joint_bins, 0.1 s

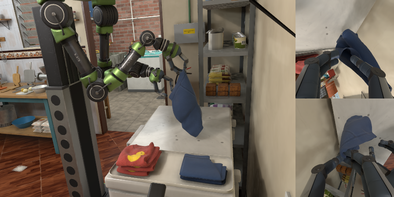R joints -26 13 123 -11 -72 -155, 579 13 363, 37 29 -88, -92 -1 -39, 0, tips 0 -9 145, 12 6 147, -12 4 147. L joints -28 -21 126 -46 -34 -106, 489 52 240, 63 -36 -69, 77 32 54, 28, tips 0 23 146, 12 -22 146, -12 -22 146. Torso joints 777. Base. Camera 791 -1122 598, -32 90 -30, 95 31 -9

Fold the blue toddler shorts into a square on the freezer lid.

128 128 128 128 128 128 0 128 128 128 128 128 128 128 128 128 125 128 126 118 132 126 57 128 128 128 128 128 128 128 128 128 128 128 128 128
